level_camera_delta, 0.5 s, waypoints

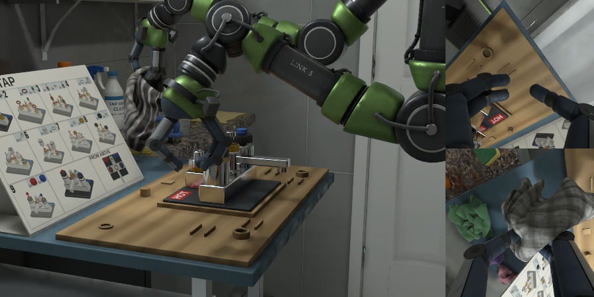R -200 155 1565, -25 96 10, 79 26 -56, 0, tips 0 -5 141, 12 7 144, -12 7 144. L -52 245 989, 0 100 0, -91 0 -41, 26, tips 0 22 129, 12 -21 131, -12 -21 130. Base. Camera 379, 0 21 98, 100 0 0

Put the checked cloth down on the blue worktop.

R478623507499499500501t500516491i500487493m500485493 L500500500500500500501t500500500i500500500m500500501 B500500500
